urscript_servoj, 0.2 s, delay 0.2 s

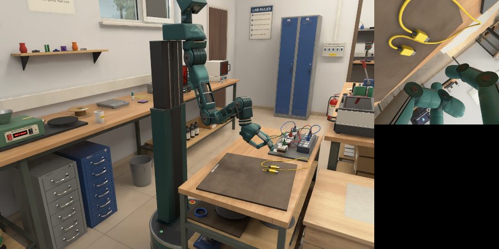R joints 23 18 106 -2 -109 -43, 561 -144 112, 76 12 -64, 57 34 74, 28, tips 0 28 112, 20 12 152, -14 8 152. Torso joints 715. Base. Camera 861 -1283 593, -52 80 -30, 84 54 -2
servoj([0.4012, 0.3143, 1.8452, -0.0378, -1.9105, -0.7480])
rq_move(207)
set_thumb([0.000, 0.028, 0.112])
set_index([0.020, 0.012, 0.152])
set_middle([-0.014, 0.008, 0.152])
set_torso([0.715])
set_base([0.000, 0.000, 0.0000])

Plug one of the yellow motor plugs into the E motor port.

servoj([0.4817, 0.4084, 1.5969, 0.0599, -1.9347, -0.6527])
rq_move(206)
set_index([0.021, 0.011, 0.152])
set_middle([-0.013, 0.008, 0.152])
set_base([0.000, 0.000, 0.0003])
